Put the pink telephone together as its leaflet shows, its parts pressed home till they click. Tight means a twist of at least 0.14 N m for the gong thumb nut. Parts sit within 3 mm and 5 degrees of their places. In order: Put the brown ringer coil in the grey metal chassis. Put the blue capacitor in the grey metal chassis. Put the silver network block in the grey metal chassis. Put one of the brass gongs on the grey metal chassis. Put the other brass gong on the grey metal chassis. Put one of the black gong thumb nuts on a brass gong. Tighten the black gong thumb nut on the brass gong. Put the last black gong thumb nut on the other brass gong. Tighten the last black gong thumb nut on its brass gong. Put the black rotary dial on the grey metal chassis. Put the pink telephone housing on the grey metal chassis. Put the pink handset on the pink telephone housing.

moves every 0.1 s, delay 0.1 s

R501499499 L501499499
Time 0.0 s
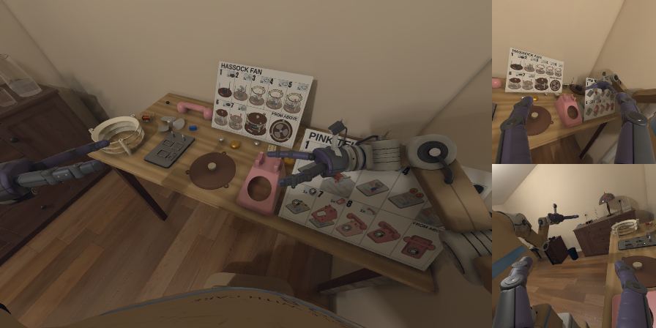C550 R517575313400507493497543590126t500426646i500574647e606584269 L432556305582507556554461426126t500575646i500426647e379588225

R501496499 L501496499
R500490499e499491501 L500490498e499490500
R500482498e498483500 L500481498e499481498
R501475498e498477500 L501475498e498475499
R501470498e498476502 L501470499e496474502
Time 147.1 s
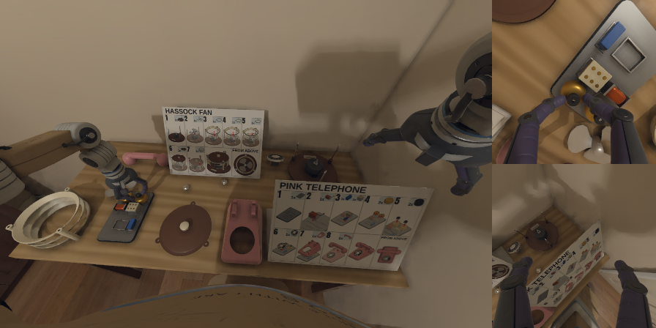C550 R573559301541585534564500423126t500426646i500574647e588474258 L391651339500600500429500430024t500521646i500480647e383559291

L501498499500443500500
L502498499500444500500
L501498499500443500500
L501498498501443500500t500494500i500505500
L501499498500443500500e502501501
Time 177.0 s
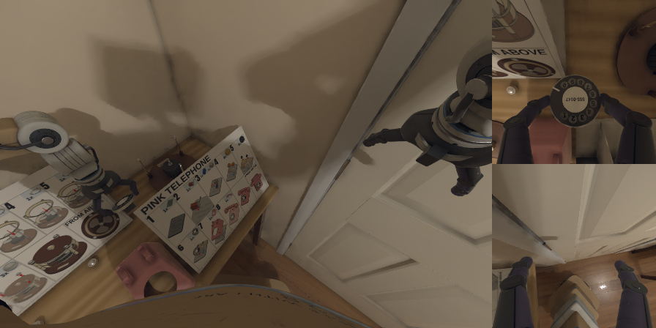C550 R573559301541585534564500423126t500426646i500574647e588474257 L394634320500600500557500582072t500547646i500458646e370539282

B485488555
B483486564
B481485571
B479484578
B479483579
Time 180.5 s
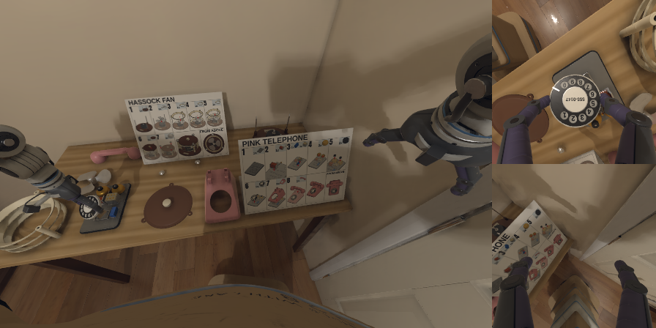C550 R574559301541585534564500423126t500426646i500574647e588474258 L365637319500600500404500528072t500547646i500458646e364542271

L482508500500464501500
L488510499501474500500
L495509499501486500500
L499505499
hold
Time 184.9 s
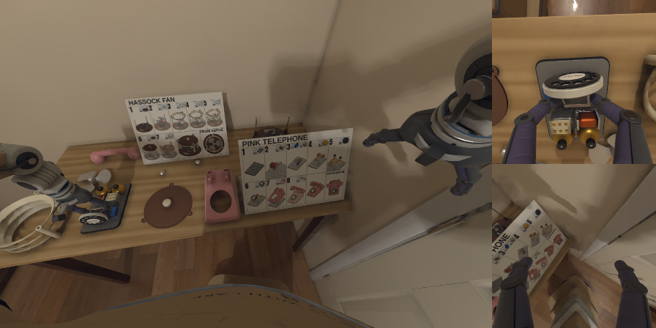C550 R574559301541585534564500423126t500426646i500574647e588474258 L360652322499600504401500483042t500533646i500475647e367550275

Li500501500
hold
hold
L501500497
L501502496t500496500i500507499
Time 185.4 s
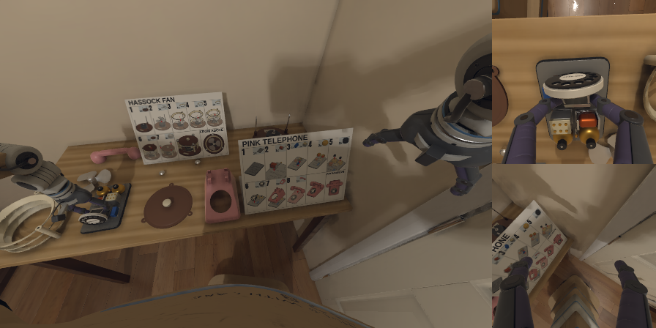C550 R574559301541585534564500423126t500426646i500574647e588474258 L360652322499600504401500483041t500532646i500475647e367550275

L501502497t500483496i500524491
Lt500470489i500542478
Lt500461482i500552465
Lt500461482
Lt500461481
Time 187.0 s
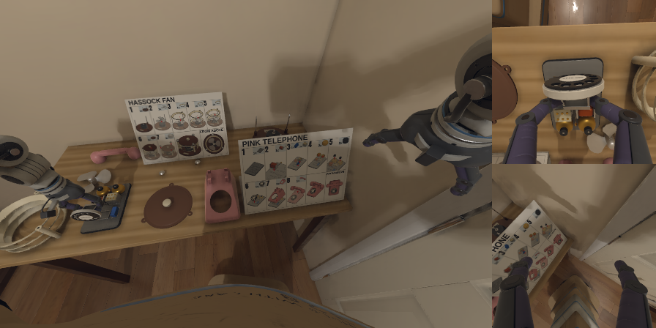C550 R574559301541585534564500423126t500426646i500574647e588474258 L360643321499600504401500483035t500529645i500477646e365546272

hold
L506492497495488498500
L511487495491475496500
L515489495489467495500
L517495493489464493500
L517500492489463491500e513505518
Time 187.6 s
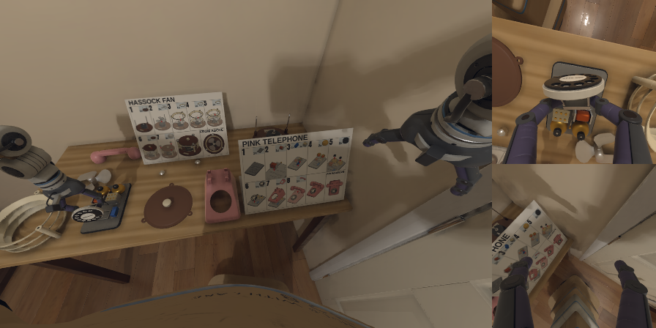C550 R574559301541585534564500423126t500426646i500574647e588474258 L364640319504600494410501456035t500529645i500477646e368546276

L515501491491463489500e508504512
L513501492492463488500e505505506
L513501491494463487500e499508496
L513501492496463487500
L513501491498463486500
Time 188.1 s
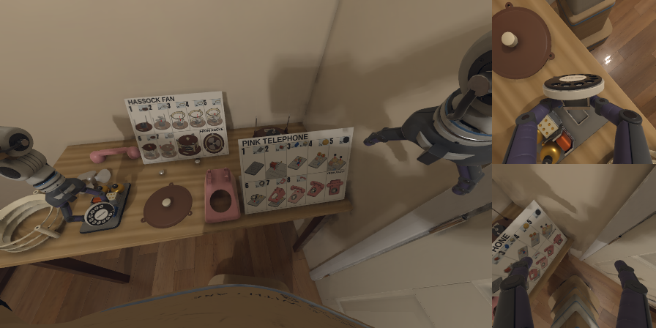C550 R574558301541585534564500423126t500426646i500574647e588473257 L372641316530595489458503409035t500529645i500477646e370548279

L512503489500463486500
L511502490502463486500
L511501490505462486500
L513500491507464487500
L515500490509463488500
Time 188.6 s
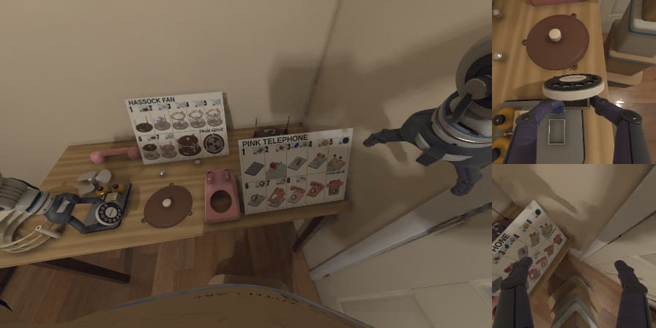C550 R574559301541585534564500423126t500426646i500574647e589474258 L378644313550585517524505403035t500529645i500477646e360549258

L517501491510462488500
L517502491512462489500
L517504491514461490500
L516507491515461492500
L515510492515462495500
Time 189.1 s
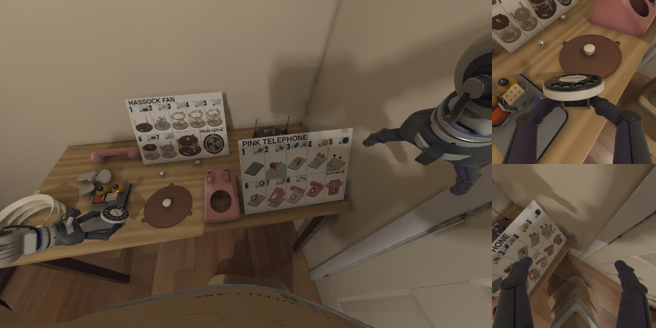C550 R574559302541585534564500423126t500426646i500574647e588474258 L385647310539569561579508440035t500529645i500477645e358544248

L513514493515463497500e517564497
L510517493514465499500
L507516495510474500500
L504513495506484501500
L501506498503492501500
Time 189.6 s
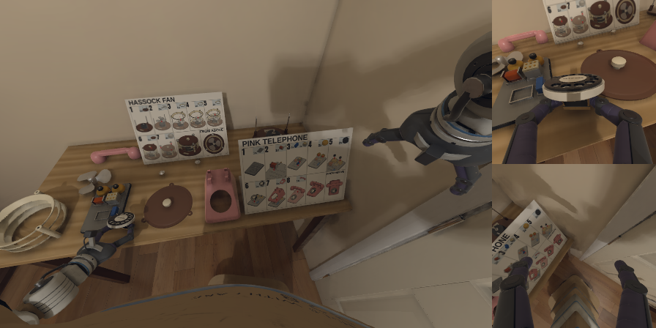C550 R574559302541585534564500423126t500426646i500574647e588474258 L390654308499551586599509496035t500529645i500477645e366572246

hold
L501499499
hold
hold
hold
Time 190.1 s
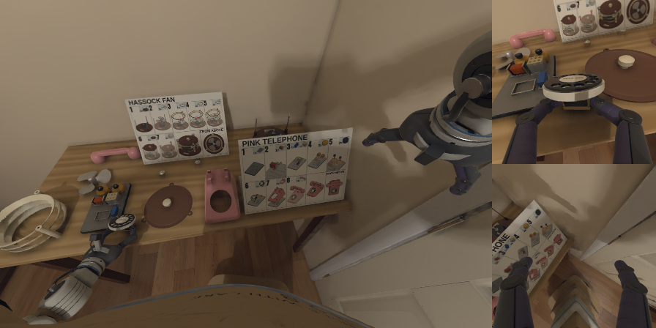C550 R573559302541585534564500423126t500426646i500574647e588474258 L390656308492549587599510503035t500529645i500477645e369577245

L501502499
L501505499
L501505499
L501504499t500470489i500542477
Lt500489497i500516495
L500499499t500501500i500499500
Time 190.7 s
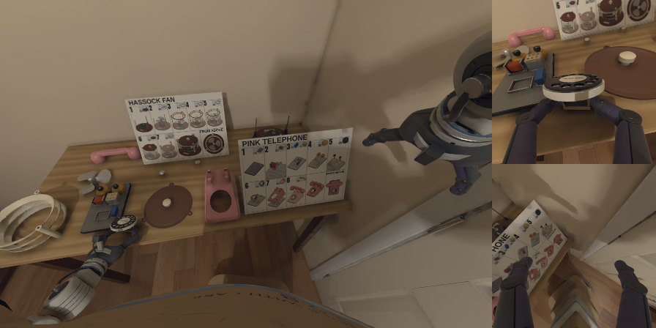C550 R573559302541585534564500423126t500426646i500574647e588474258 L390659308492549587599510503035t500529645i500477646e370579245

Lt500503500i500497500
Lt500504500i500496500
Lt500510500i500487500
hold
Lt500503501i500491501
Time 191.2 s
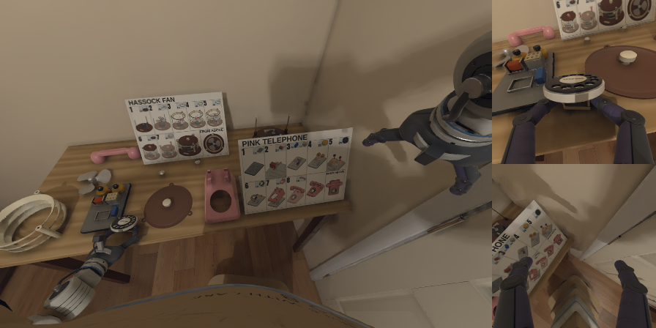C550 R573559302541585534564500423126t500426646i500574647e588474259 L390659308492549587599510503046t500535645i500472646e370579245

L501498497t500499501i500496501
L502493490i500498500e498498492
L503488480t500505500i500494500e495495485
L503483470t500505500e494492480
L504480467e495491478
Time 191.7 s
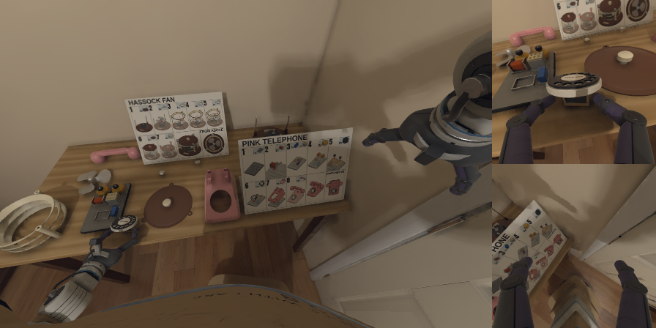C550 R573559302541585534564500423126t500426646i500574647e588474258 L390657304492549587599510503061t500539646i500462647e369578241

L502486478
L501493490
hold
hold
hold
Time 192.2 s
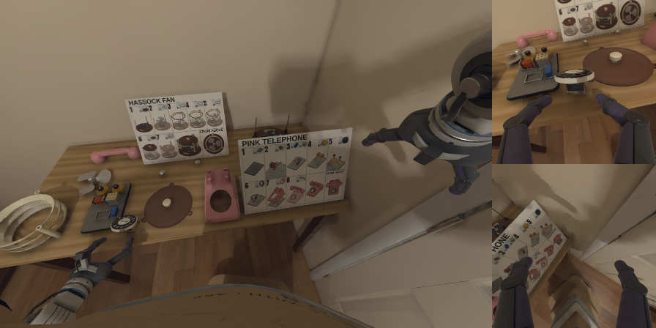C550 R573559302541585534564500423126t500426646i500574647e588474259 L391652295492549587599510503069t500543646i500457647e367575236

hold
L502499499
L502499499
hold
hold
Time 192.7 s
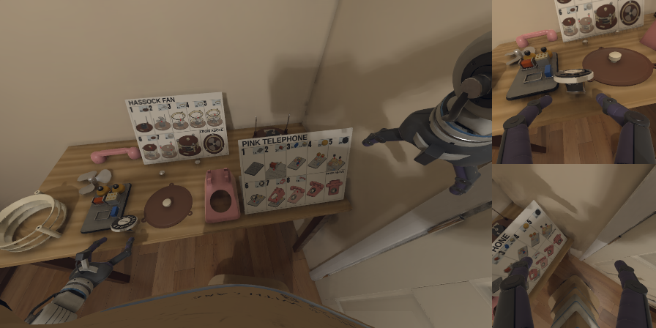C550 R573559302541585534564500423126t500426646i500574647e588474259 L391652295492549587599510503069t500543646i500457647e368575236

L500489499499504500500t500511500i500489500
L500480499497510500500e483470504
L499476501493521501500
L499478502490532501500
L497480503488538502500t500501500
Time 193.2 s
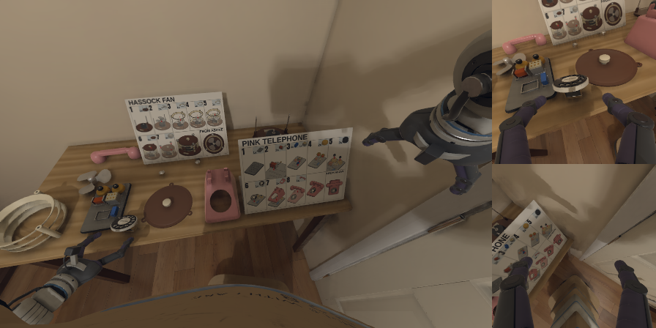C550 R573559302541585534564500423126t500426646i500574647e588474259 L391645296509555583598511482090t500554646i500447647e362564238

L497483502487539504500
L497484503488540506500
L498484503488540507500
L498485504489539509500
L498485505490539510500
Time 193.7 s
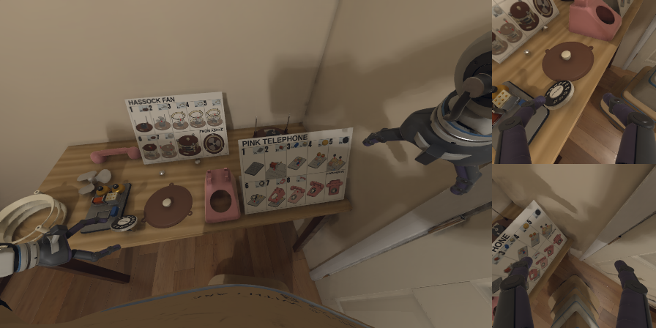C550 R574559302541585534564500423126t500426646i500574647e588474258 L391638296550572548563509423091t500554646i500446647e357534248

L498486507492538511500
L499487507494537511500
L501489506496531510500e501511512
L501491504498524508500
L501493502499519507500e501513510
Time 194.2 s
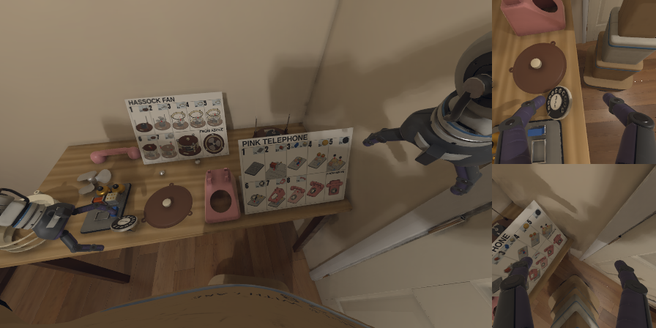C550 R574559302541585534564500423126t500426646i500574647e588474258 L391633299553585508505506400091t500554646i500446647e358530253

L500493502499517506500
L500492503499521507500
L502491507501529510500
L505491510503536512500
L504492510505538512500
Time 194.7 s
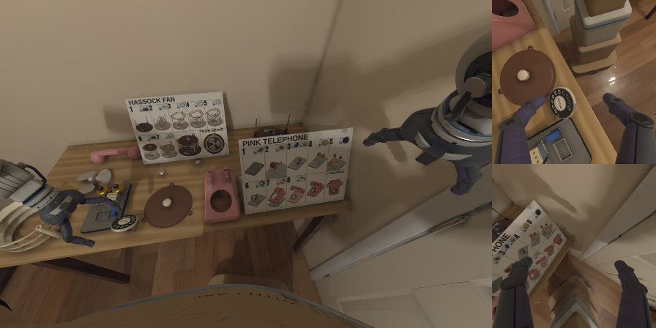C550 R574559302541585534564500423126t500426646i500574647e588474258 L391631301539591489463504407091t500554646i500446647e362527266

L503493511506538511500
L502495510508538510500
L502498510510539509500
L501502510511539508500
L501507508511538507500
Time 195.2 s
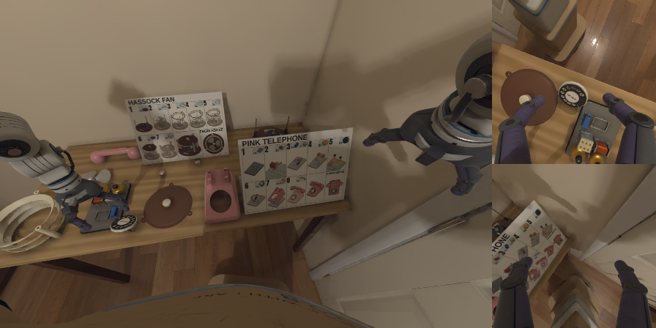C550 R573559301541585534564500423126t500426646i500574647e588474258 L391630307511598484412503453091t500554646i500446647e375516283

L501511505512537505500
L501513502511532503500
L501513500508523501500
L501510499505513501500
hold
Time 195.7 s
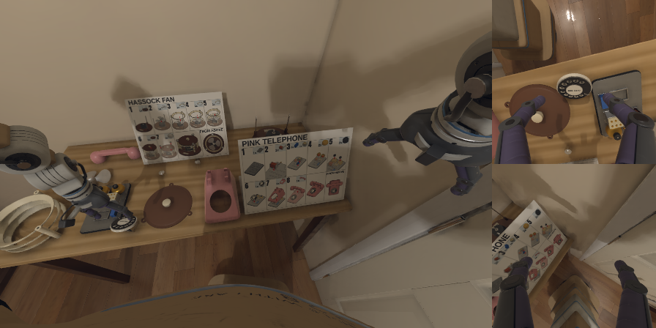C550 R573559301541585534564500423126t500426646i500574647e588474258 L391636309500600498400500506091t500554646i500446647e378516287

L501500499501501500500
L501498499
hold
hold
L498497499
L495495498501501501500
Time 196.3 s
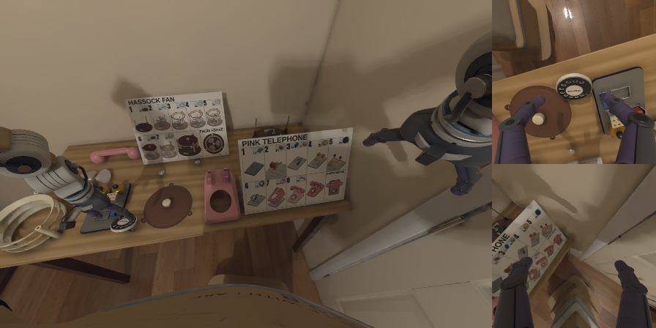C550 R573559301541585534564500423126t500426646i500574647e588474258 L391637309500600500400500508091t500554646i500446647e378517287

L490493498502502502500
L486491497502502503500
L482489496502503504500
L478488494502504504500
L476487493502504505500
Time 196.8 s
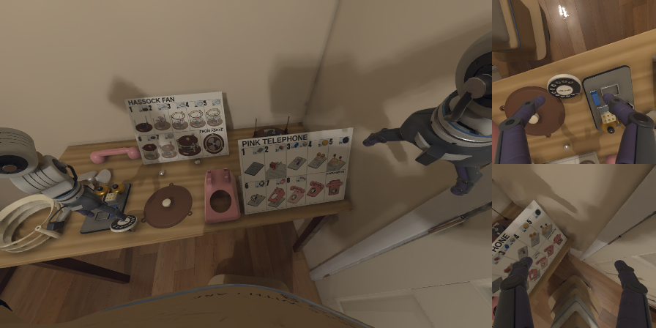C550 R573559301541585534564500423126t500426646i500574647e588474258 L384634309497600502401496511091t500554646i500446647e375515283

L474486491502504505500
L475487489502505505500e488494478
L476488486502507504500e486497474
L479490484502507504500e487499474
L481492483502508504500e487501473
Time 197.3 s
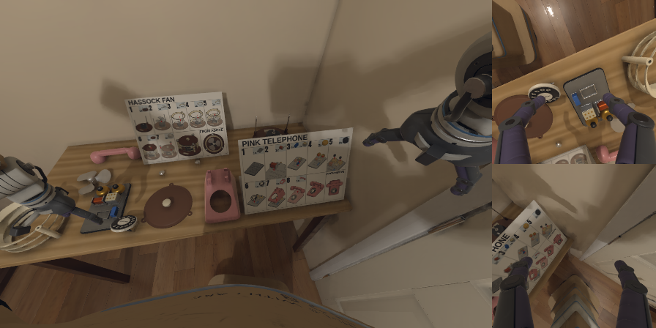C550 R573559301541585534564500423126t500426646i500574647e588474258 L371628305490599507403489520091t500554646i500446647e369511271

L486495482501509503500e486506472
L492499483501511502500e486510471
L499503483501512501500e487515472
L506507485500514500500e488519476
L513509488500516499500e489523479
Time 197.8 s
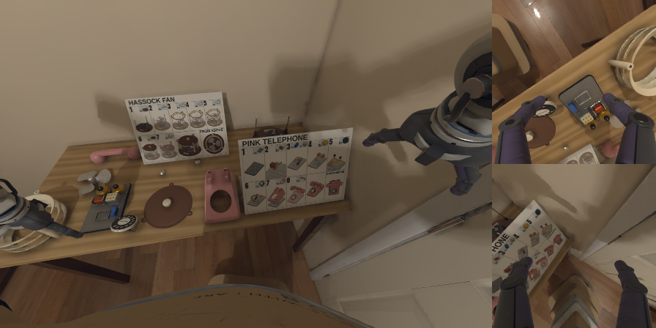C550 R573559302541585534564500423126t500426646i500574647e588474258 L365627297488599512408485537091t500554646i500446647e362514256

L520511491500519498500e490527482
L527513496501522498500e491531484
L532512500502525498500e494532492
L537511505502528498500e496531498
Re499500500 L540508509503530499500e498531504
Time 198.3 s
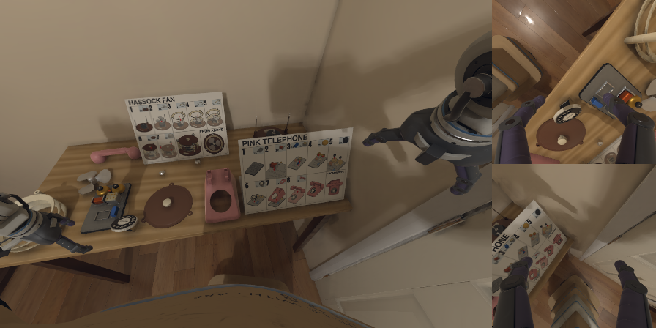C550 R574559302541585534564500423126t500426646i500574647e588474258 L376634294496599516427487567091t500554646i500446647e358528248

L541506512504531500500e500529510
L542501515505533501500e502525515
L541498516505535503500e503524519
L538494519507536505500e505517523
L535491521508537507500e507512526
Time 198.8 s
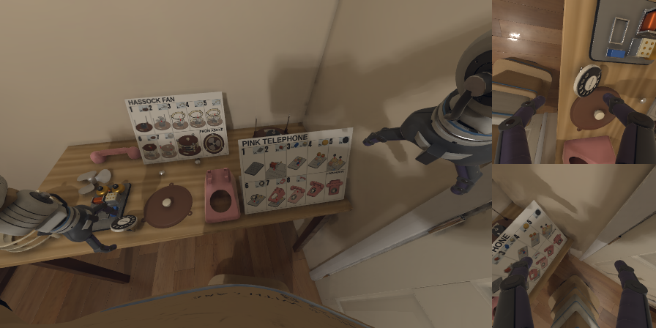C550 R573559302541585534564500423126t500426646i500574647e588474258 L397637301506598521475481595091t500554646i500446647e358542253

L531487522509537509500e508505528
L526484521509536511500e509501528
L521482521509535513500e510496529
L516481519509532514500e511491527
L512479519509531515500e510487525
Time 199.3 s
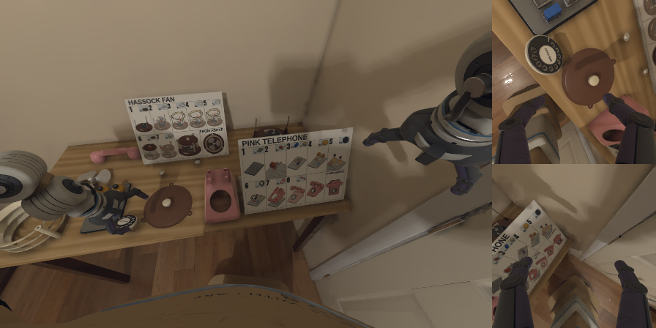C550 R573559302541585534564500423126t500426646i500574647e588474258 L411631312507595531541469586091t500554646i500446647e362544266

L508479519508528516500e510488523
Re500501502 L504478518508526516500e510486520
L502479517508524516500e509484518
L499479515508521516500e510483514
L498478514507518515500e509482513
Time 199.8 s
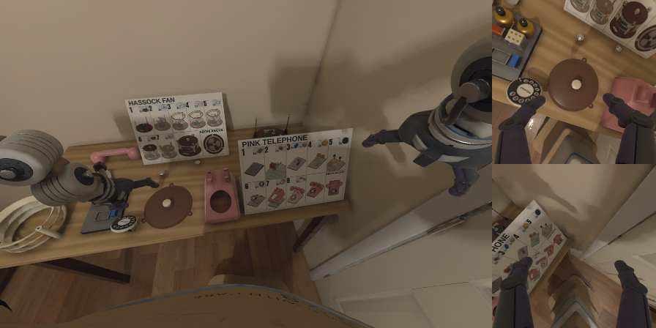C550 R573559301541585534564500423126t500426646i500574647e588474258 L414621322500590543584477549091t500554646i500446647e367537277

L497481511505515514500e509483509
L496483510505513512500e507485509
L496485508504510510500e505487505
L497487506503508508500e505489505
L498490504502506507500
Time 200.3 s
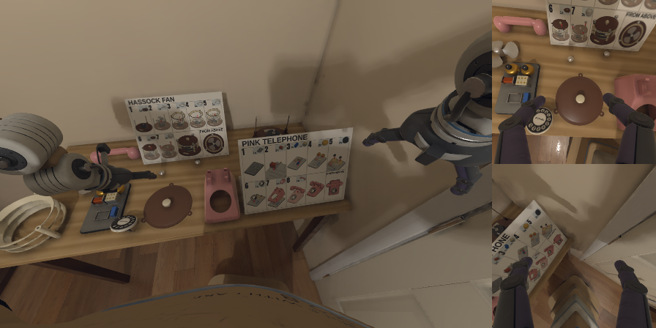C550 R573559301541585534564500423126t500426646i500574647e588474258 L412612329493585553597494523091t500554646i500446647e370529281

L499494502501503504500
hold
hold
L501498498501500500500
hold
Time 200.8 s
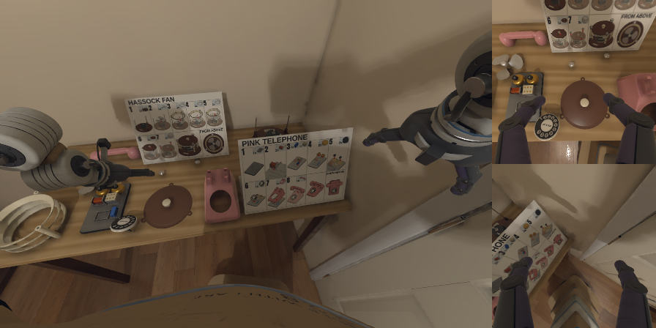C550 R573559301541585534564500423126t500426646i500574647e588474258 L411609330490583555598500517091t500554646i500446647e371526282

L501499498500500500500
L497504495497501500500
L491510489495503500500
L483517482489505499500
L477522477483507498500
